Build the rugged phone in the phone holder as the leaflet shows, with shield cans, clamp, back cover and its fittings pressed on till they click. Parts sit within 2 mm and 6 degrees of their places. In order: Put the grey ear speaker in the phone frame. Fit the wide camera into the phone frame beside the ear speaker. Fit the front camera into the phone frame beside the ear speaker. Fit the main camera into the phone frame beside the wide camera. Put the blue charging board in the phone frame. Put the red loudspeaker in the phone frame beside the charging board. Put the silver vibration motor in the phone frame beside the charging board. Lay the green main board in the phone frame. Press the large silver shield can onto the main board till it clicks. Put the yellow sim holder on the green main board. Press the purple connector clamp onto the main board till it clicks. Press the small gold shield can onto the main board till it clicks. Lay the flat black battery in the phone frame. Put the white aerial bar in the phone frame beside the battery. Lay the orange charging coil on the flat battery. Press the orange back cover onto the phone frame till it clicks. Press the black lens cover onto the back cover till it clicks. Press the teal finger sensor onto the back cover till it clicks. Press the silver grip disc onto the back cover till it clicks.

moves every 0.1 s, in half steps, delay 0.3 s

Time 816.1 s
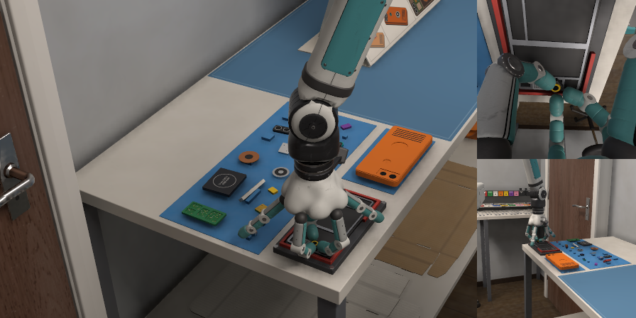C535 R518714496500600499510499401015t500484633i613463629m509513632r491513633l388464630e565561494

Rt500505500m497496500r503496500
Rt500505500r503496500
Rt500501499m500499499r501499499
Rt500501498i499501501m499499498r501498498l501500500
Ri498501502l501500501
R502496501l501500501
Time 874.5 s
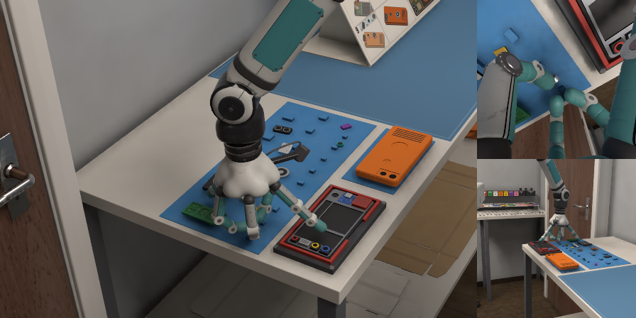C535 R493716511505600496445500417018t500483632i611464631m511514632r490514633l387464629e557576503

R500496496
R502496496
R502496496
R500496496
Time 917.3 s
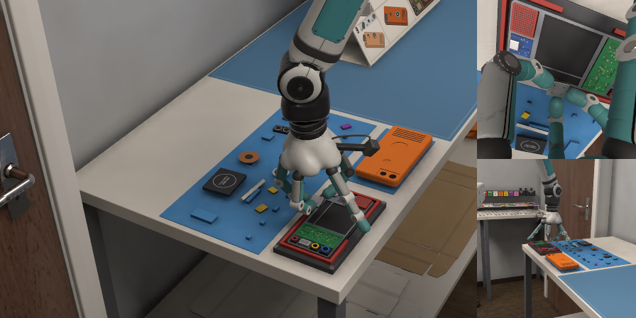C535 R521709516509600503407509464022t500481632i607466635m512516633r488516633l394465635e567560506

R510508467
R507504485
R504500495497500501500
R502498501
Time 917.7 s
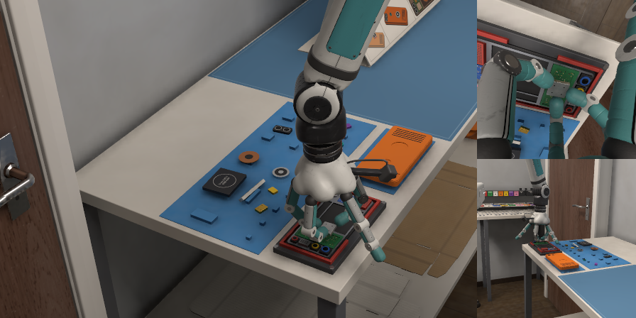C535 R525711502506600499407506464022t500481632i607466635m512516633r488516633l394465635e567557498

hold
hold
hold
R504502500
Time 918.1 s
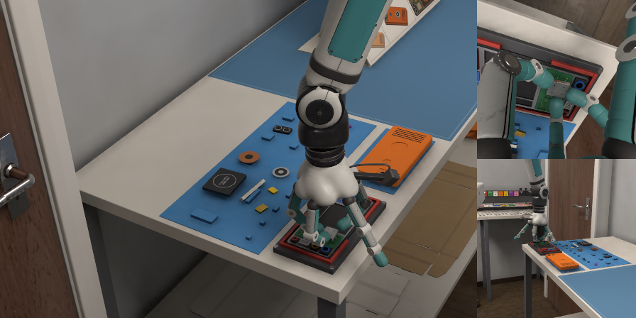C535 R525712500506600498407505464022t500481632i607466635m512516633r488516633l394465635e567558497

R504508500503498499500
R503510499
R502508501
hold
hold
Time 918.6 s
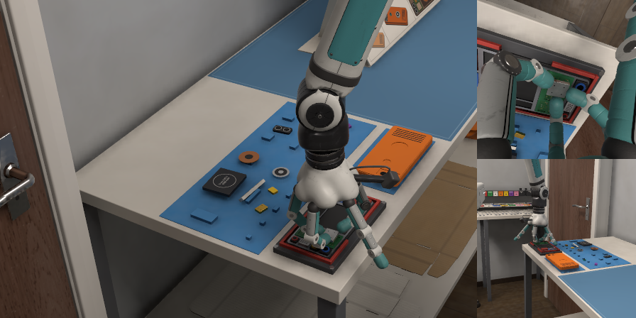C535 R525713500507600499407506463022t500481632i607466635m512516633r488516633l394465635e566559497

hold
R503498499i502499498l497499498
Rt500501500i501500499m500500499r500500499l499500499
Rt500499500i501500500m500501500r500501500l501500500
Rm501501500r499501500l501500501
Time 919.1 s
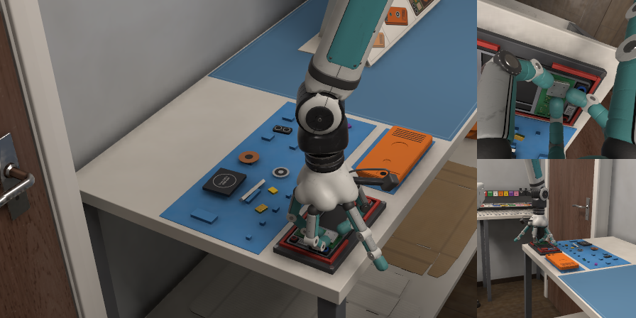C535 R525714501507600499407506463022t500481633i607466635m512516633r488516633l394465635e565559497

Rt500498500
Rt500497500i503499497m502502500r498502500l497499498
Ri505498496l496499497
Ri505498496l495499496
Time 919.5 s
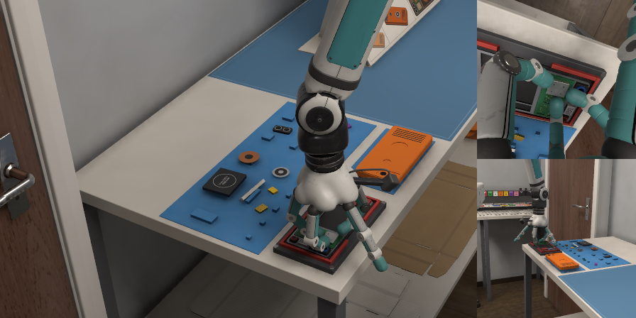C535 R525714500507600499407506463023t500480633i606466636m512516632r488516632l394465635e565560497

Ri504498497r500501500
R502494501l497499497
R502490501i501499499
R504490500
